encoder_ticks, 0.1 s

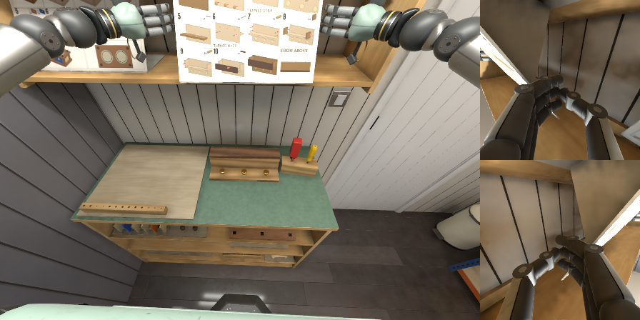R joints 102 54 -88 77 -12 21 5, 806 -230 1549, 73 68 -1, -68 73 1, 0, tips 0 -8 145, 23 2 146, 0 6 148, -23 2 146. L joints 104 57 -90 78 -12 21 5, 796 250 1551, 74 -67 -1, 67 74 0, 0, tips 0 7 144, 23 -4 146, 0 -7 148, -23 -2 146. Torso joints 917. Base. Head 2 47. Camera 137 4 1644, 68 3 -73, 4 -100 0
3214,2661,1049,2919,1907,2284,2100,0,0,-8,145,23,2,146,0,6,148,-23,2,146,3230,2695,1030,2941,1916,2288,2105,0,0,7,144,23,-4,146,0,-7,148,-23,-2,146,917,0,0,2048,2074,2583

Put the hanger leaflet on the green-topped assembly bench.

3212,2656,1052,2928,1908,2268,2102,0,0,-5,144,23,3,146,0,3,146,-23,3,146,3229,2688,1032,2948,1915,2273,2107,0,0,6,144,23,-4,146,0,-4,146,-23,-2,145,917,0,0,2048,2073,2583
